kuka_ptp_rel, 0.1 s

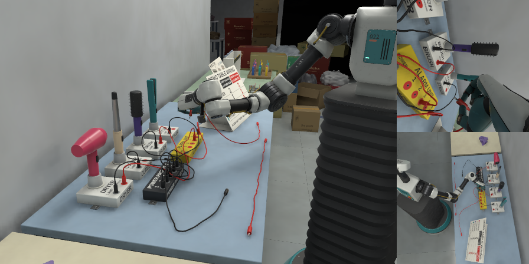R joints 18 31 77 -32 -100 26, 350 -600 975, -66 -41 -63, 50 -87 3, 1, tips 15 34 108, 18 55 110, 7 44 66, -10 42 59, -22 41 53. Torso joints 415. Base. Camera 1309 335 1379, -69 -64 -34, -68 73 0

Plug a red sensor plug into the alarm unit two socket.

PTP_REL {A1 -1.11, A2 -0.06, A3 4.37, A4 2.40, A5 -2.11, A6 1.72}
GRIP(0.0)
